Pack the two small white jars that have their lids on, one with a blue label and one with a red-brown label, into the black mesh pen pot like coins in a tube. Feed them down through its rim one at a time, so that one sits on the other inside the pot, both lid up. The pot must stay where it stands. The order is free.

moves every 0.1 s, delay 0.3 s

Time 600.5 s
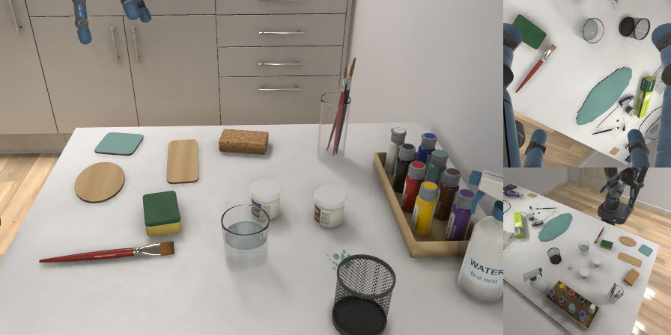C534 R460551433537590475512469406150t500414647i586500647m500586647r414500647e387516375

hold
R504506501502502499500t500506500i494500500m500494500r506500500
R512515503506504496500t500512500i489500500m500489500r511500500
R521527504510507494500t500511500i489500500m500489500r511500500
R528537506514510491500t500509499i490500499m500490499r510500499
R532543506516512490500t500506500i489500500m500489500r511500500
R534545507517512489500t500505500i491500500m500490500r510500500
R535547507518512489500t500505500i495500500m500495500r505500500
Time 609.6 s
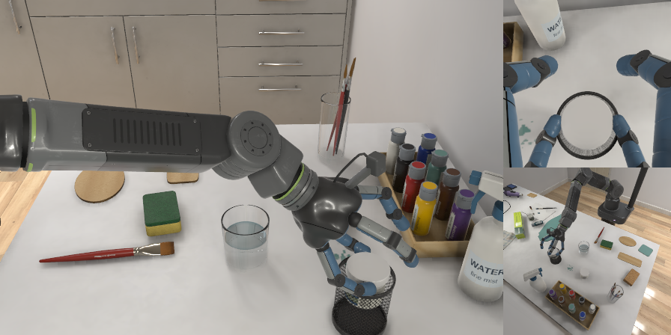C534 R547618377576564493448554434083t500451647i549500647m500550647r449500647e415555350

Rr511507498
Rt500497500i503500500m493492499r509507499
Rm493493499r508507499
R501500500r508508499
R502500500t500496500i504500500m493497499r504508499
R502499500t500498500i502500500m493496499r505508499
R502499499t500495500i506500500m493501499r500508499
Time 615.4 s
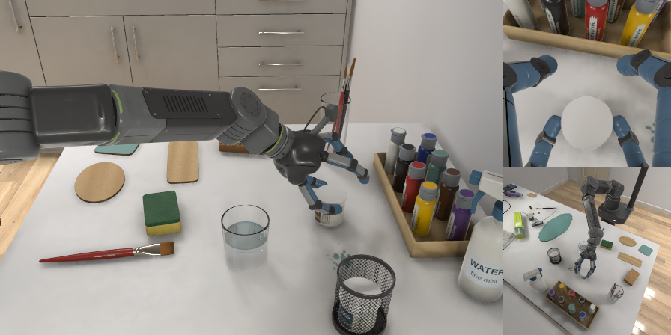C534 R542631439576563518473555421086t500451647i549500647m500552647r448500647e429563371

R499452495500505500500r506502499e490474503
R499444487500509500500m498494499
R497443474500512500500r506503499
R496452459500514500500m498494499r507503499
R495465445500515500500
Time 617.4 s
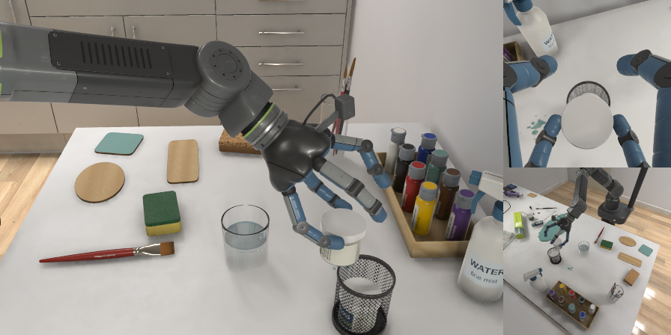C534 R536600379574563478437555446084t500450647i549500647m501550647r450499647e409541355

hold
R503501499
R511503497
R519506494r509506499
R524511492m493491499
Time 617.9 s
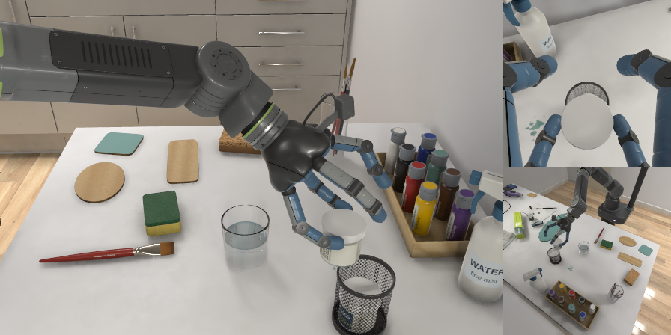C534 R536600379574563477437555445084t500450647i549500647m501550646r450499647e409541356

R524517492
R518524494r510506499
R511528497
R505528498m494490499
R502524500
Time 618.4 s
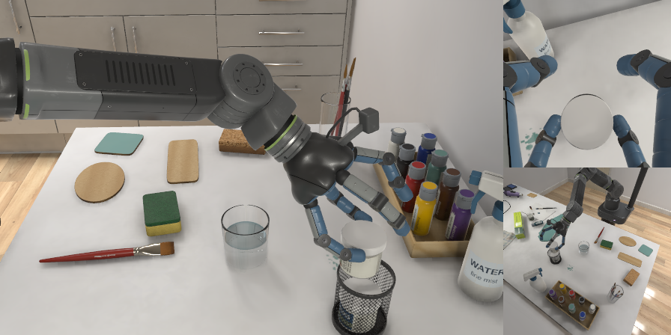C534 R544605376574563477436555446084t500450647i549500647m500550646r450499647e414546356

R500518500r511507498
R499513500m493489499e502502501
hold
hold
hold
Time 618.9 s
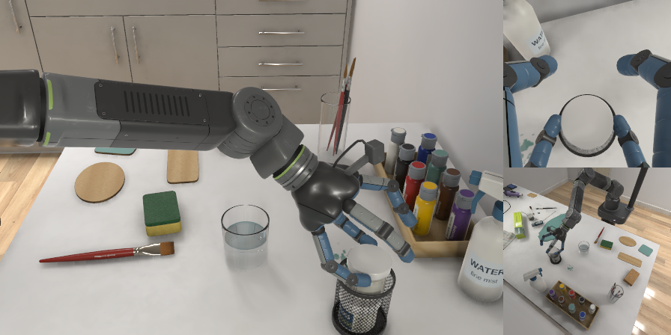C534 R546615376574563477437555446084t500450647i549500647m500551647r450499647e418552356

Rm493488498
Rr511508498
Rt500498500i502500500m493490498r509508499
R501500500t500497500i503500500m493491499r508508499
Rt500498500i502500500
R502499500t500496500i504500500m493495499r504508499
R502498499t500499500i502500500m493493499r506508499
R502498499t500495500i506500500m493498499r501508499
R502498499t500499500i501500500m494495499r503507499
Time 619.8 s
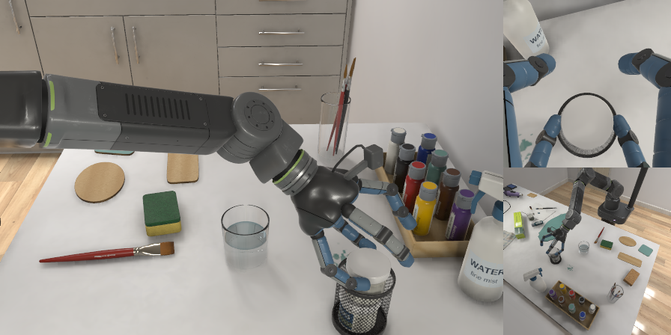C534 R546616376574563477437555445086t500448647i551500647m500551647r450500647e418552357

Rt500494500i506500500m495501500r498506500
R502498500t500499500i501500500m496498500r501505500
R502498500t500494500i506500500m497504500r495504500
R502497500t500499500i501500500m498501500r498503500
R497490501t500494500i506500500m499507500r492502500
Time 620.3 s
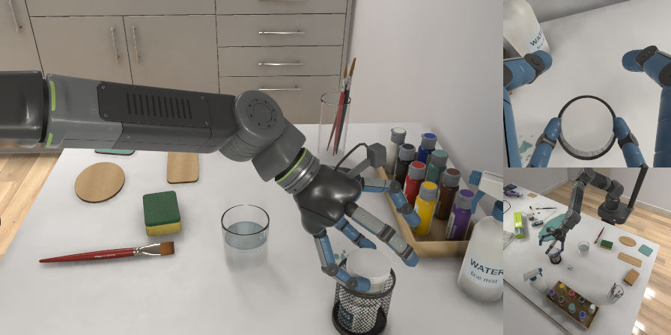C534 R547615375574563477436555446093t500445647i555500647m498554646r446502646e418553357

R492480502t500490500i511500500m499514500r486501500
R482467505501500500500t500490500m501515500r486498500
R473458507m504508500r492495500e475468496
R467455510r498495500e470463497
R464458511
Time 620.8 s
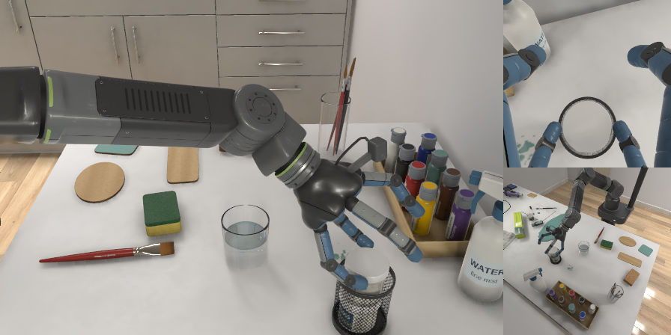C534 R547613376574563477437555446106t500438647i561500647m496560647r439506647e417551357

R468465510
R473472508
R483482505
R491491503
hold
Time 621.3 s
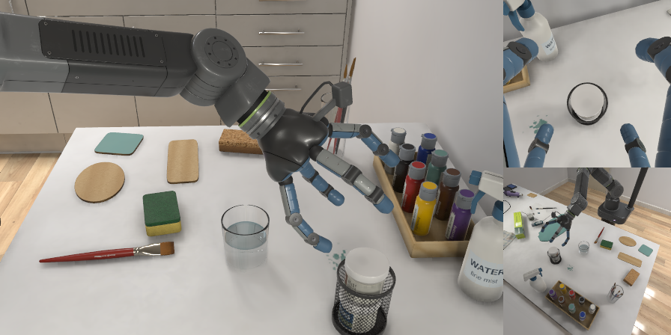C534 R534595379574563477437555446125t500430647i570500647m499571647r429500647e406538355

hold
hold
hold
hold
hold
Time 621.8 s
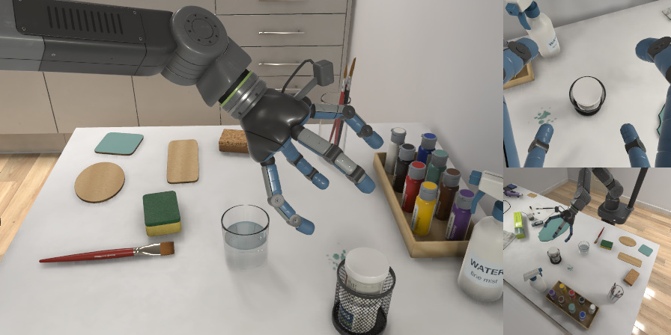C534 R530590381574563477437555446125t500430647i570500647m499571647r429500647e402534355

hold
hold
hold
hold
hold
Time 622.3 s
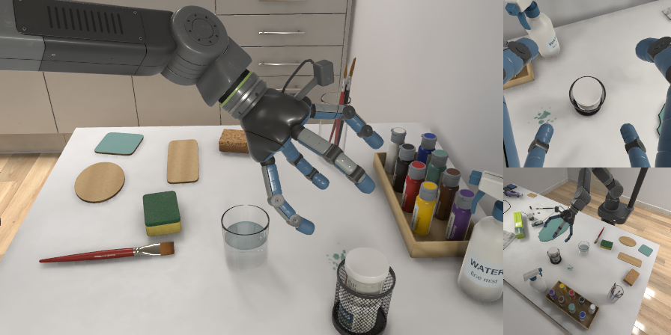C534 R530590381574563477436555446125t500430647i570500647m499571647r429500647e402534355

hold
hold
hold
hold
hold
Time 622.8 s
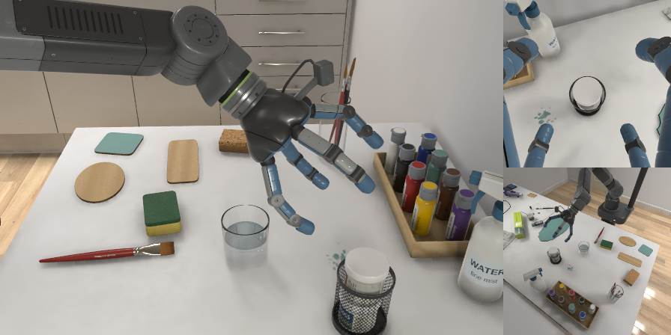C534 R530590381574563477436555446125t500430647i570500647m499571647r429500647e402534355

done
